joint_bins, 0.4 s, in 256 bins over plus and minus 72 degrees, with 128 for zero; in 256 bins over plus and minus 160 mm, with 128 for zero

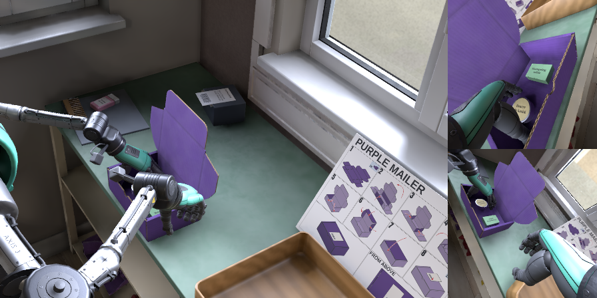R joints 19 77 -29 125 63 -50 14, 426 -249 191, 0 -1 -100, 87 50 -1, 40, tips 15 19 124, 21 74 125, 4 74 125, -13 75 122, -28 77 109. L joints 27 29 -48 93 30 -51 10, 483 59 25, 0 -1 -100, -82 57 -1, 96, tips 15 12 123, 21 -103 125, 4 -107 126, -13 -106 122, -28 -104 103. Torso joints 291. Base. Camera -32 -1057 1141, 45 64 -62, 83 -55 5

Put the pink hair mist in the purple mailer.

128 128 128 128 128 128 128 108 128 128 128 128 128 128 128 128 128 128 128 128 128 128 128 130 133 132 144 130 114 133 255 128 128 128 128 128 128 128 128 128 128 128 128 128 128 128 128 128 128 128
